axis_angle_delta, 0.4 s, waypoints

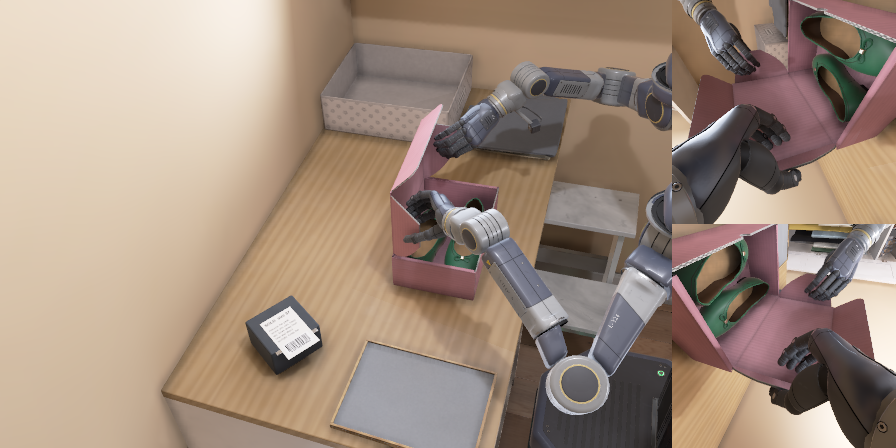R 555 -146 997, 82 -2 -57, 3 100 0, 31, tips 16 26 123, 21 70 124, 4 74 125, -12 75 122, -27 76 109. L 562 141 994, 82 1 -58, 0 100 1, 42, tips 15 -15 125, 21 -71 125, 4 -74 125, -12 -73 122, -28 -74 109. Base. Camera 288 1150 2009, 30 -66 -69, -94 -33 -9

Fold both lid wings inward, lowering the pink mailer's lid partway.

right position: -1.0 1.8 0.8; rotation: -0.09 0.06 -0.99 3.3; gripper: 0.6; thumb: 0.0 1.5 -0.3; index: 0.0 -1.0 -0.1; middle: 0.0 -1.0 -0.1; ring: 0.0 -1.1 0.0; little: 0.0 -1.1 0.0
left position: -1.2 -1.8 0.8; rotation: -0.03 0.03 1.00 3.6; gripper: 3.0; thumb: 0.1 -1.2 -0.1; index: 0.0 0.6 -0.1; middle: 0.0 0.3 -0.1; ring: 0.0 0.7 0.0; little: 0.0 0.6 0.0
base: 0.0 0.0 0.0
